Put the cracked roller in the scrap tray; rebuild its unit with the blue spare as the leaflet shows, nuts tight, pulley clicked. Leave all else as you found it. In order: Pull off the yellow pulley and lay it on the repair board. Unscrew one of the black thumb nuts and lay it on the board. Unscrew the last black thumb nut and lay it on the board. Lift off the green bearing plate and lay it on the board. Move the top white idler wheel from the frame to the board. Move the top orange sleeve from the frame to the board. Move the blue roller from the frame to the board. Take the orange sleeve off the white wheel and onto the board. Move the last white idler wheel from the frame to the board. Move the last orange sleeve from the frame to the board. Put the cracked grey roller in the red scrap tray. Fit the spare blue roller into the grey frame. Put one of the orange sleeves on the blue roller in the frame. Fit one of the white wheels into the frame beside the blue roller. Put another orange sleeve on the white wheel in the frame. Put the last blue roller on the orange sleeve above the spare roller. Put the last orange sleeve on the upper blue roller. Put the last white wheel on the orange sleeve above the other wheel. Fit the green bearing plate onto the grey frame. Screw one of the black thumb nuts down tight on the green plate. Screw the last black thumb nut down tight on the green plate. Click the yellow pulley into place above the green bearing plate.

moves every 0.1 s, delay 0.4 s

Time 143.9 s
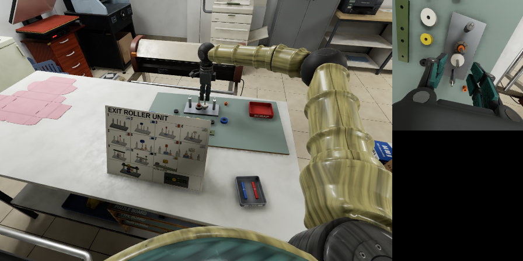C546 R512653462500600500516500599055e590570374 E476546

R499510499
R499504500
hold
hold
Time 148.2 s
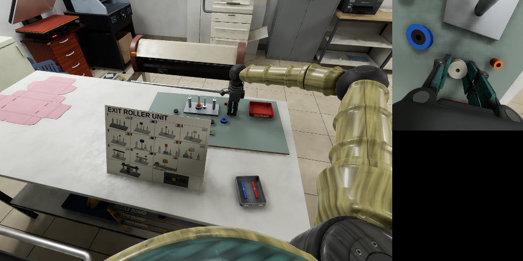C546 R551674455500600501516500599038e616577362 E476546

R498478500
R496466500e503490498
R490458501e501488499
R482457502e494489504
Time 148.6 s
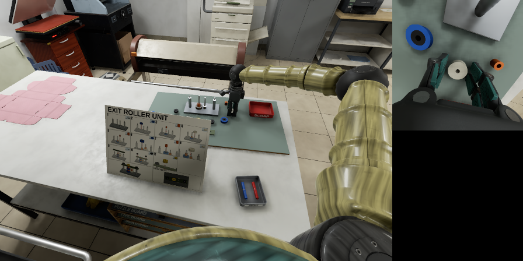C546 R551674455500600500516500599051e616577361 E476546

R471461504
R463472505
R457481506
R453489507
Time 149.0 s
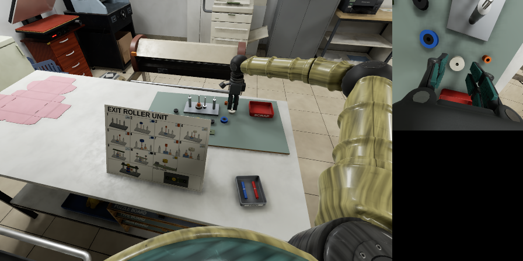C546 R549661455500600500516500599051e617572361 E476546

R452495507
R451499507
R453500507
R457499506500500500500
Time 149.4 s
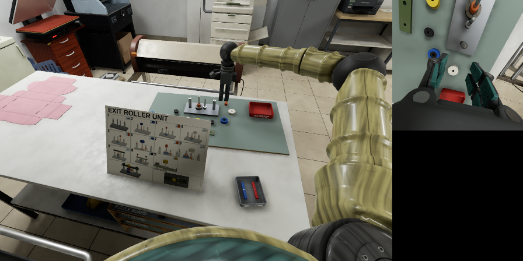C546 R534648458500600500516500599051e609569366 E476546

R467500504
R480502502
R491504501
R497503500
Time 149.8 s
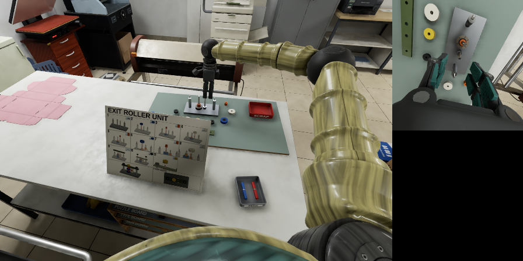C546 R513648461500600500516500599051e592568373 E476546

R500502500
R500501499
hold
hold
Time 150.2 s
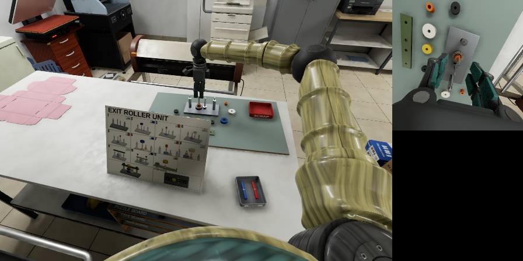C546 R503648463500600500516500599051e583568377 E476546

hold
hold
R499508500
R499517500
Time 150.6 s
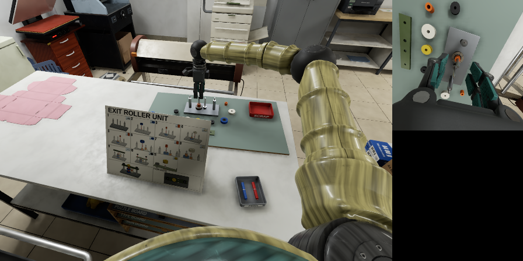C546 R503649463500600500516500599051e584568376 E476546

R500526499
R500530500
R500529499
R500522499e497513502
R499514499e499512501
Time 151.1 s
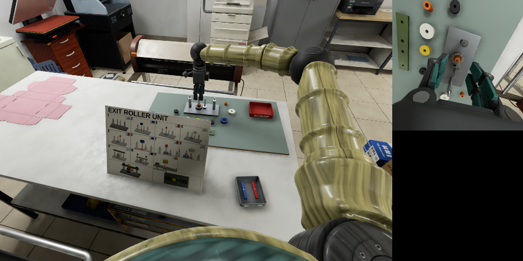C546 R503653463500600500516500599051e583570377 E476546

R499509499e500508500
R500504500e501501499
hold
hold
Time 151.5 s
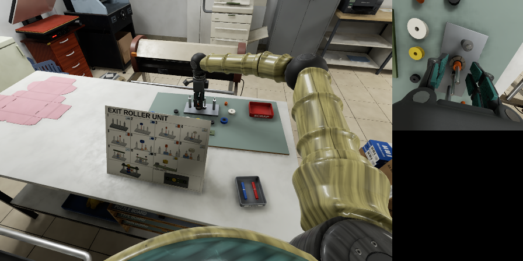C546 R503665463500600500516500599051e581575377 E476546

R499500499
R499500499500500500460
R500500499500500500460
R500499499500500500460
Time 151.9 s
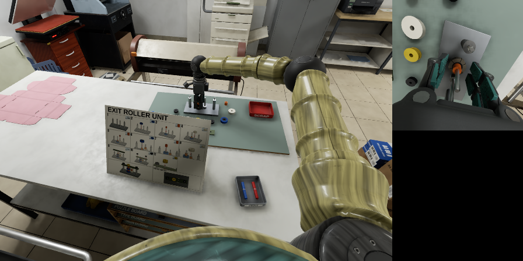C546 R503667463500600500516500599051e581577377 E476546

R500499499500500500472
R499499500
hold
R499498499
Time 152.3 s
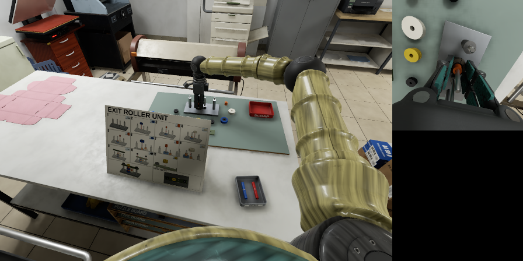C546 R503667463500600500516500599015e581577377 E476546

R500492499
R500483500
R500473500
R499466499
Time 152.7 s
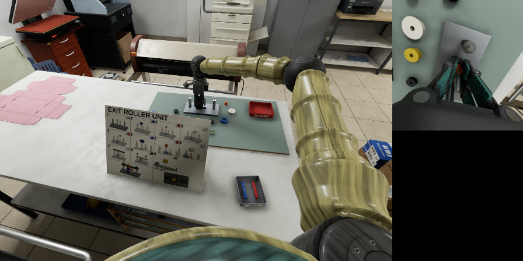C546 R503667463500600500516500599013e581577378 E476546

R500464499
R497465498
R484474492
R469483484500500499500
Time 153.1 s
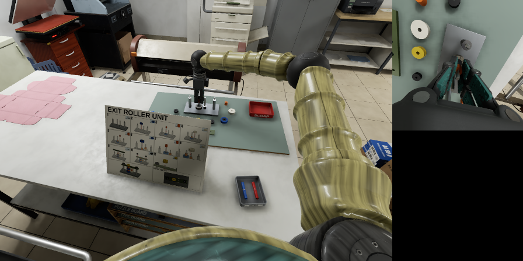C546 R503659463500600500516500599013e582573377 E476546

R458492479
R454496476
R454499475e479501505
R455501475
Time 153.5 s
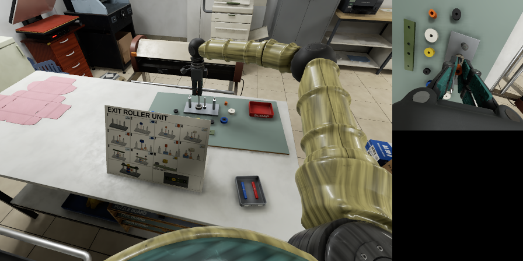C546 R499646461500600500516500599013e583567377 E476546

R454503476
R455506477
R466521481
R478537488
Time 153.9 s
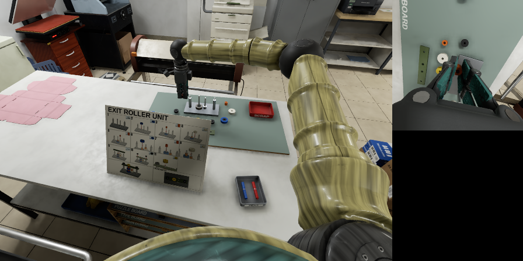C546 R479645451501600500516500599013e574565379 E476546

R490547495
R498548499
R501539499
R500527499
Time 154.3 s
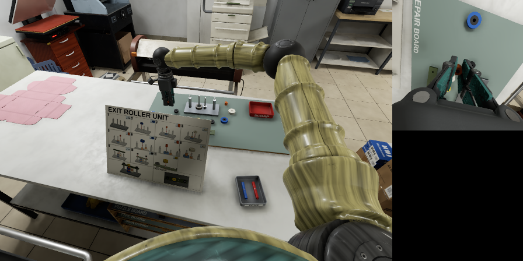C546 R463651443501600500516500599013e564566381 E476546

R500517499
R500512499
R500507500
R500502500
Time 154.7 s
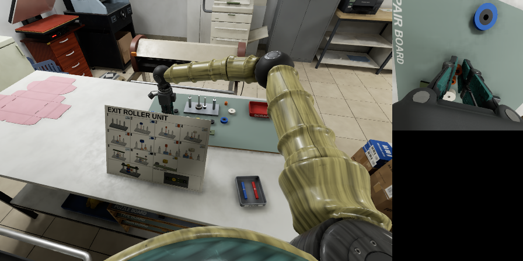C546 R461670441501600500516500599013e559575382 E476546

hold
hold
R500500500500500500540
R500500500500500500540
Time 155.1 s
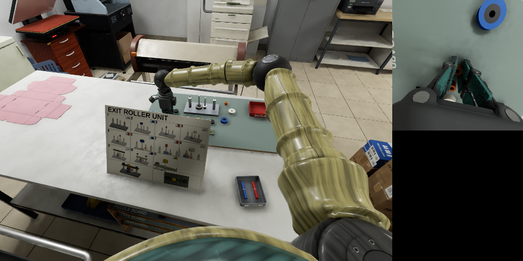C546 R461674442500600500516500599013e558578382 E476546

R500500500500500500538
hold
hold
hold
R500495500
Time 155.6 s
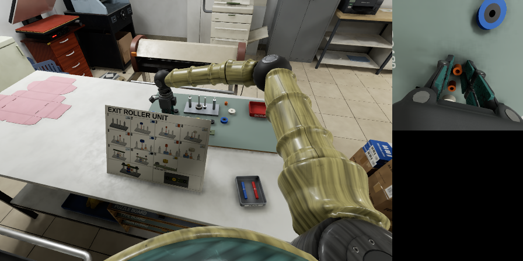C546 R461674442500600500516500599039e558578382 E476546

R500486500
R501475500
R503465500e509488499
R508459503e512483498
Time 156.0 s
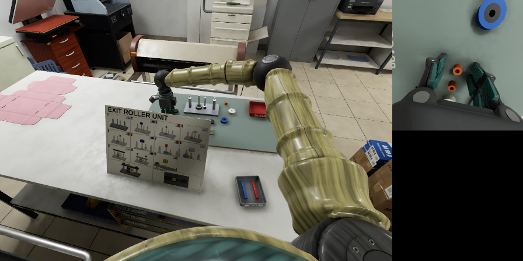C546 R461674442500600500516500599055e558578382 E476546

R515459508e515482497
R524464513
R532473517
R537482520
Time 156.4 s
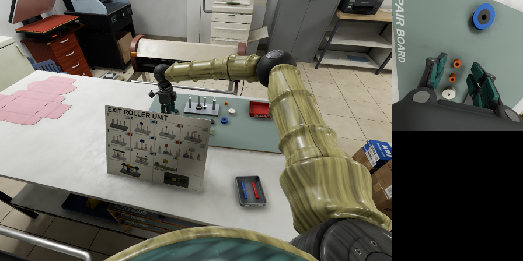C546 R462664442500600500516500599055e561574382 E476546

R540491521
R542497522
R542499522
R540499521
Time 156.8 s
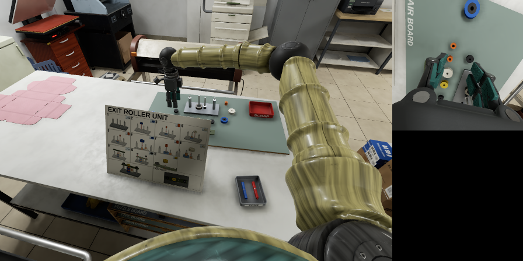C546 R472649447500600500516500599055e569567380 E476546

R535499518
R527501514
R516503508
R507504504
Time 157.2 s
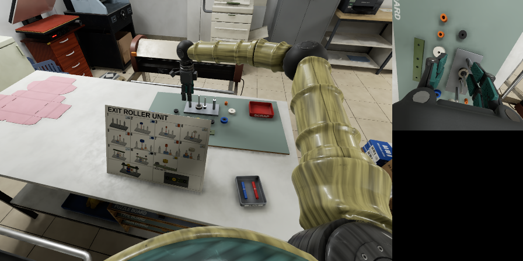C546 R490647456500600500516500599055e578566378 E476546

R502503501
hold
hold
R499500499
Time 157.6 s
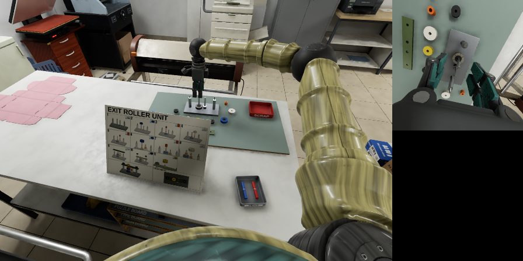C546 R502647463500600500516500599055e583567376 E476546

hold
hold
R499509500e498501501
R499521499e496504502
R499532499e496512502
